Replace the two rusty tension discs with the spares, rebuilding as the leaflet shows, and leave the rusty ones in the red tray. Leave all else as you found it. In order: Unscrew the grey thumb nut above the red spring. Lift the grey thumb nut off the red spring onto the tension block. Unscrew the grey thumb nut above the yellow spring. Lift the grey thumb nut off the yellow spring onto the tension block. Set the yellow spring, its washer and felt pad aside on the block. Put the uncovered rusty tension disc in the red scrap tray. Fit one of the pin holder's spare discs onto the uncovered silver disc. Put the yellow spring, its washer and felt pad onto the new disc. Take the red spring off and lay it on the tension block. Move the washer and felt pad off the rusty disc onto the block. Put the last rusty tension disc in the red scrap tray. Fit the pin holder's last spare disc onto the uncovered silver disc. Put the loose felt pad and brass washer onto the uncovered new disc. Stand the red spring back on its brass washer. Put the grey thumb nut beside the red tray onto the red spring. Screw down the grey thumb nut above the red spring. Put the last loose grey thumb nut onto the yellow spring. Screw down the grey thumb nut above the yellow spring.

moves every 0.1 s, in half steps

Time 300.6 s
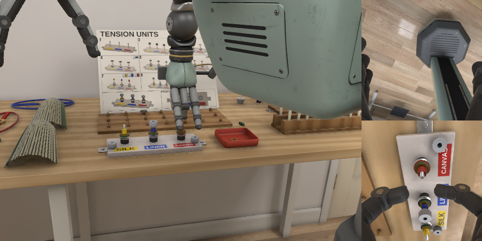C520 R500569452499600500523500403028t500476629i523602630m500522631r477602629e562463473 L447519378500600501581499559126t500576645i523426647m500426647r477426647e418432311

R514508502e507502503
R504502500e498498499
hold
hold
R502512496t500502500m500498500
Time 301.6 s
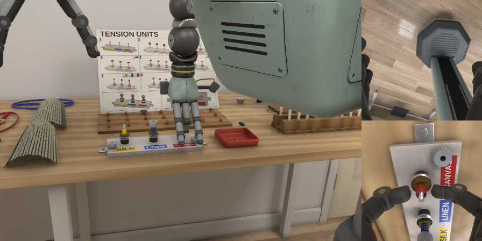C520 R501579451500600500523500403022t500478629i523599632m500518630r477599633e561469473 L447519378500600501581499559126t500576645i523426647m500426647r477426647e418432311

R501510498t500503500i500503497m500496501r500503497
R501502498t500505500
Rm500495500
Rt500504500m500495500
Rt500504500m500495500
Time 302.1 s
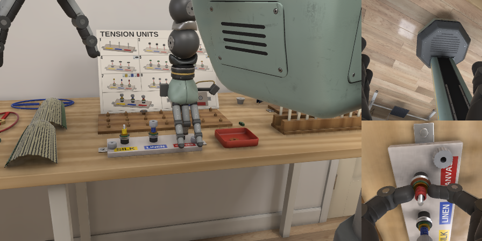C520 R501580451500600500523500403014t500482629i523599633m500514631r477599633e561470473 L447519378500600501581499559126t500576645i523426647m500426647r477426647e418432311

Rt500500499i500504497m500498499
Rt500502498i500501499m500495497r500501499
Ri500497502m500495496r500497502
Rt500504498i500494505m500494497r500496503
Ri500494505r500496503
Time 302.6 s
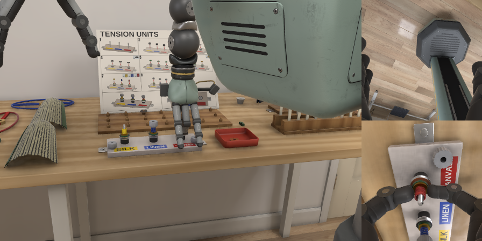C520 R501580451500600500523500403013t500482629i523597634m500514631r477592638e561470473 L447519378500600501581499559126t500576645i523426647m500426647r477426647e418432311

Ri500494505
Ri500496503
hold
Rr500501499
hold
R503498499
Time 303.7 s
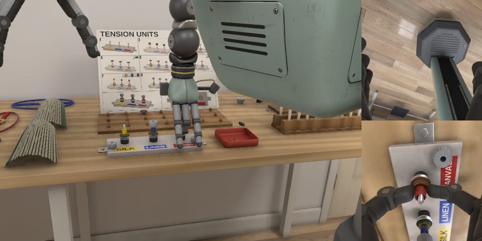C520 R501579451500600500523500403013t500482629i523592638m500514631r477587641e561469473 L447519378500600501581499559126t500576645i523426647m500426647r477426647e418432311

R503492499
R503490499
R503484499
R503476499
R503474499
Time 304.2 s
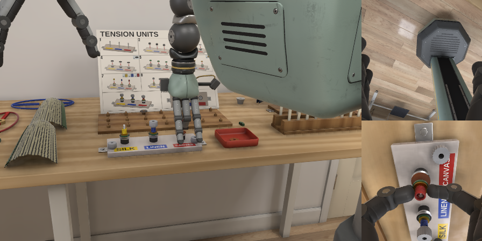C520 R501575451500600500523500403013t500482629i523592638m500514631r477587641e562467473 L447519378500600501581499559126t500576645i523426647m500426647r477426647e418432311

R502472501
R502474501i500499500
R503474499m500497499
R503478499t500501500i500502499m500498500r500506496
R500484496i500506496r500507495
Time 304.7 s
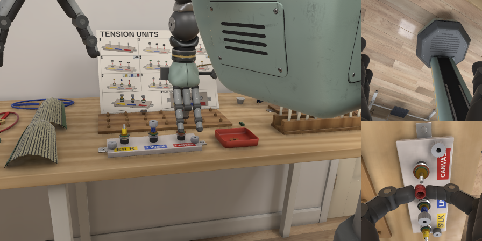C520 R502569451500600500523500403009t500484629i523588641m500511630r477587641e564463473 L447519378500600501581499559126t500576645i523426647m500426647r477426647e418432311

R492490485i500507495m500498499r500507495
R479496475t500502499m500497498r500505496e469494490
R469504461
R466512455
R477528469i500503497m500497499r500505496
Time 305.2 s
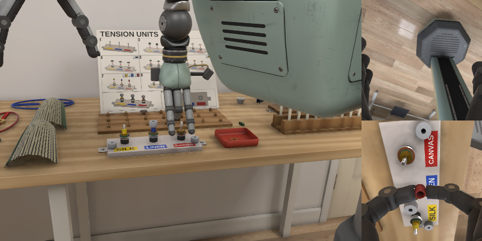C520 R495569444500600500523500403009t500484629i523592638m500511630r477591639e555463470 L447519378500600501581499559126t500576645i523426647m500426647r477426647e418432311

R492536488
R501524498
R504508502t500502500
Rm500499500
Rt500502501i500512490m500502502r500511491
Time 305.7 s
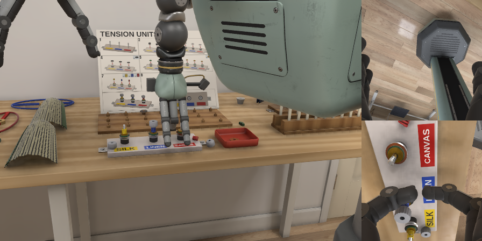C520 R494574443500600500523500403004t500486628i523591639m500508629r477592638e553467470 L447519378500600501581499559126t500576645i523426647m500426647r477426647e418432311

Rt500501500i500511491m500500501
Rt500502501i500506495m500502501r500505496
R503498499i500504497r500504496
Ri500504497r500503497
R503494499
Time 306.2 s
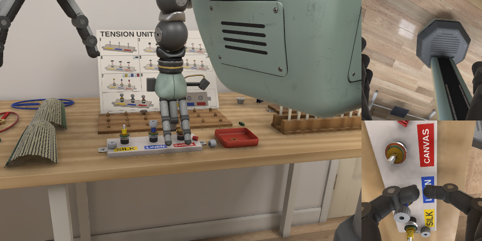C520 R494574442500600500523500403003t500488629i523598633m500510631r477598633e553467470 L447519378500600501581499559126t500576645i523426647m500426647r477426647e418432311

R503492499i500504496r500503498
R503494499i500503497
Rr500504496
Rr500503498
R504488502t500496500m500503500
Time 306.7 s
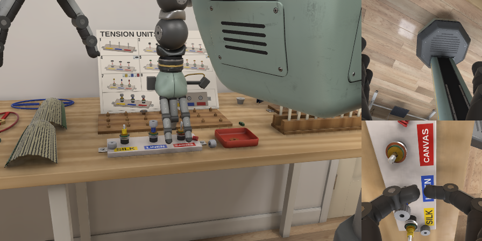C520 R494573442500600500523500403003t500489629i523602629m500510631r477602629e553466470 L447519378500600501581499559126t500576645i523426647m500426647r477426647e418432311

R506472505t500493500m500507500
R517468517t500490500m500510500
R534480536t500490501m500510500
R540496543t500493500
R530510534
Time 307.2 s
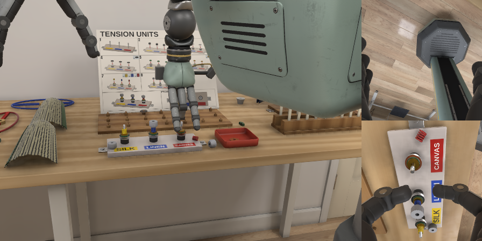C520 R499568449500600500523500403025t500478630i523602629m500521631r477601630e561463472 L447519378500600501581499559126t500576645i523426647m500426647r477426647e418432311

R516512518
hold
R503498499
hold
hold
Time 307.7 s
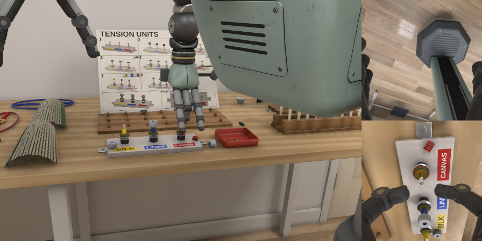C520 R501570451500600500523500403028t500476629i523602629m500522631r477601630e563464473 L447519378500600501581499559126t500576645i523426647m500426647r477426647e418432311

R503514499t500503500m500497500
R501528498t500504499i500499501m500497499r500500499
R501534498t500503500i500501500m500499500r500501499
R503532499t500501500m500499500
R504526497t500501499i500497503m500496498r500501499
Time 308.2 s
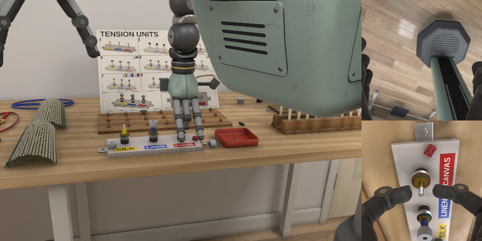C520 R501577451500600500523500403023t500479629i523603629m500520630r477600632e562469473 L447519378500600501581499559126t500576645i523426647m500426647r477426647e418432311

R504520497t500499500i500499501m500499500r500503497e492508498
R503510499t500503500m500496500
R500502500500498500500t500504500m500496501
Ri500501499
R503498499500502500500t500504500m500496500
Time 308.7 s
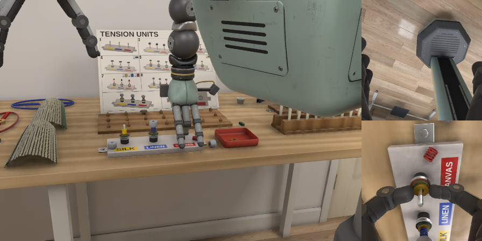C520 R501580451500600500524500403015t500482629i523602630m500515630r477599632e561470473 L447519378500600501581499559126t500576645i523426647m500426647r477426647e418431311

R503498499t500499500m500495500
Rt500500499m500498499r500503497
Rt500502498i500498502m500496497r500500499
Ri500495504m500497498r500497503
Rt500504498i500493505m500496498r500496503
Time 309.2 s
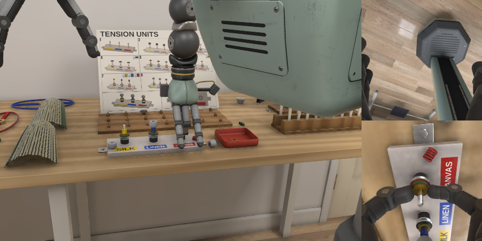C520 R501580451500600500522500403014t500482629i523599632m500514630r477597634e561470473 L447519378500600501581499559126t500576645i523426647m500426647r477426647e418432311

Rt500504499i500494505r500496503
Ri500493505
Ri500493504m500495498r500495503
Ri500496502
Ri500496502r500496503
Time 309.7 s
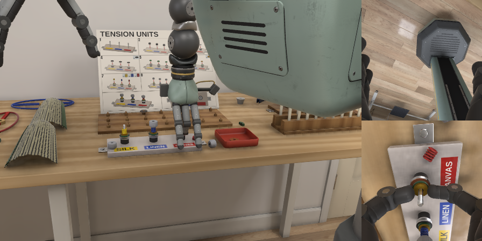C520 R501580451500600500522500403013t500483629i523588640m500514630r477590639e561470473 L447519378500600501581499559126t500576645i523426647m500426647r477426647e418431311

Ri500494503r500495503
hold
Rr500499500
Rr500499500
Rr500498501
hold
Rr500497501
hold
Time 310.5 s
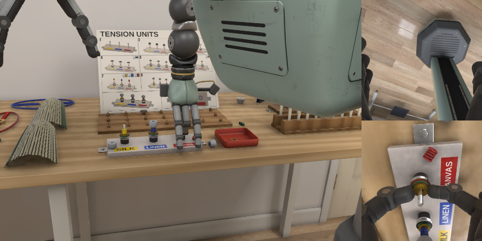C520 R501580451500600500522500403013t500483629i523583642m500514630r477582643e561470473 L447519378500600501581499559126t500576645i523426647m500426647r477426647e418431311

hold
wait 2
R501498498
R501496498
R503494499
R503490499
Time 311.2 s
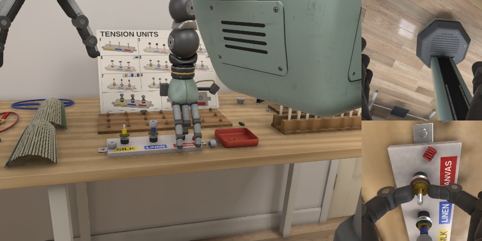C520 R501579451500600500522500403013t500483629i523583642m500514630r477582643e561469473 L447519378500600501581499559126t500576645i523426647m500426647r477426647e418432311

R503488499
R503488499
R503488499
R503490499
hold
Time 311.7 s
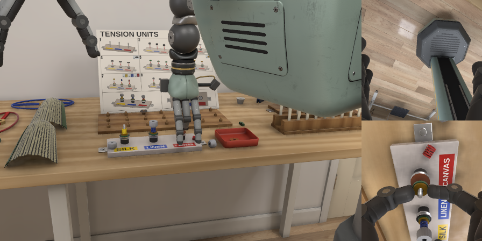C520 R501576451500600500522500403013t500482629i523583642m500514630r477582643e562468473 L447519378500600501581499559126t500576645i523426647m500426647r477426647e418431311

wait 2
R501496498
R501492498
R503488499
R503484499
R503482499
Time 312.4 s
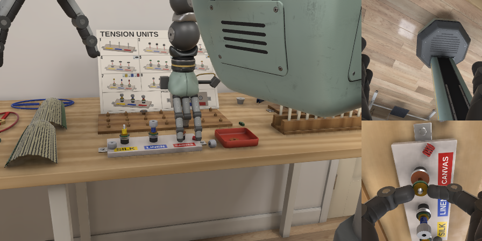C520 R501574451500600500522500403013t500482629i523583642m500514630r477582643e562466473 L447519378500600501581499559126t500576645i523426647m500426647r477426647e418432311

R503482499
R503484499
R503484499
R502482501
R499482497
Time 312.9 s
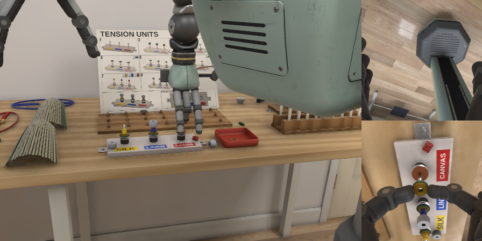C520 R502570451500600500522500403013t500483629i523583642m500514630r477582643e563464473 L447519378500600501581499559126t500576645i523426647m500426647r477426647e418432311

R488488483
R476494467
R468502459
R468510461t500504497m500496499
R479524475
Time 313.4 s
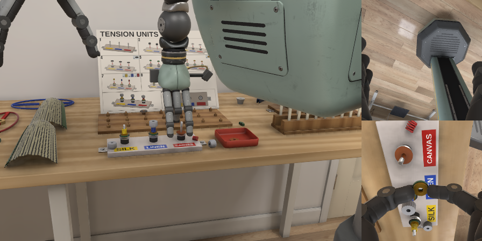C520 R495570443500600500522500403013t500483629i523583642m500514630r477582643e555465470 L447519378500600501581499559126t500576645i523426647m500426647r477426647e418431311

R495534491e484518497
R504522497
R504506500
hold
hold
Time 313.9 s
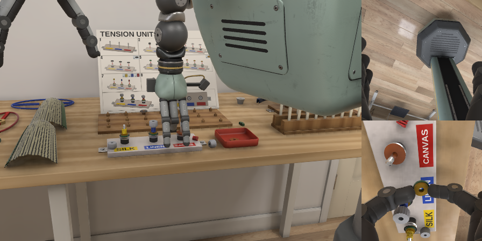C520 R494574442500600500522500403013t500483628i523583642m500514631r477582643e552467470 L447519378500600501581499559126t500576645i523426647m500426647r477426647e418431311

R500516500
R499532502
R502538501t500503499m500494497
R502532501t500502499m500496497
R503526499t500501499m500498499
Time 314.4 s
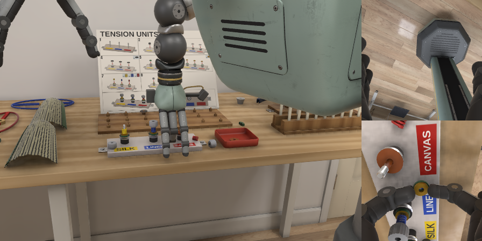C520 R494582443500600500522500403013t500483628i523583642m500514631r477582643e551472470 L447519378500600501581499559126t500576645i523426647m500426647r477426647e418431311

R503518499t500500499m500501500
R503508499t500499500
Rm500502500
Rt500498500
R502500501t500496500i500502499m500504500r500503499
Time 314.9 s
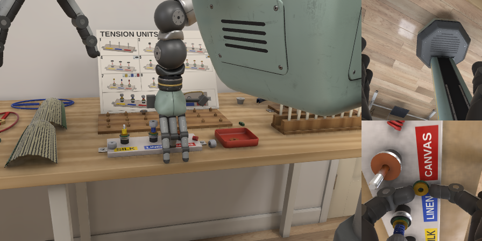C520 R494585442500600500522500403015t500483628i523583642m500516631r477582643e551474469 L447519378500600501581499559126t500576645i523426647m500426647r477426647e418431311

Rt500492501i500508495m500507500r500508495
Rt500491501i500514492m500508500r500513492
Rt500494501i500515491r500514491
Ri500510492r500512492
Ri500506495m500501499r500507494
